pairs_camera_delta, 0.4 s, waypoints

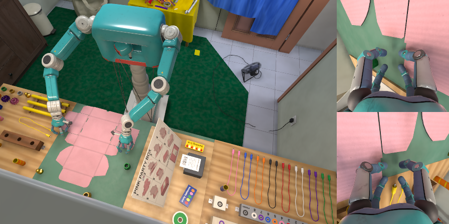R -719 133 1316, -13 78 61, -86 22 -47, 38, tips 0 -25 122, 27 0 123, 0 27 123, -26 0 123. L -280 244 1260, -17 87 47, -53 -48 70, 38, tips 0 25 123, 26 0 123, 0 -26 123, -26 0 123. Base. Camera 1253, 1 -47 -88

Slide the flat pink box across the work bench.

R: position x=+20 y=-44 z=+24 rotation rx=+0.2 ry=+0.0 rz=+0.0 grip=+3 thumb thumb_x=+0 thumb_y=-3 thumb_z=+1 index index_x=+0 index_y=+0 index_z=+0 middle middle_x=+0 middle_y=+0 middle_z=+0 ring ring_x=-1 ring_y=+0 ring_z=+1 | L: position x=+22 y=-43 z=+24 rotation rx=+0.2 ry=-0.1 rz=+0.0 grip=+2 thumb thumb_x=+0 thumb_y=+2 thumb_z=+0 index index_x=+0 index_y=+0 index_z=-1 middle middle_x=+0 middle_y=+0 middle_z=-1 ring ring_x=-1 ring_y=+0 ring_z=-1 | base forward=+0 left=+0 turn_left=+0.0
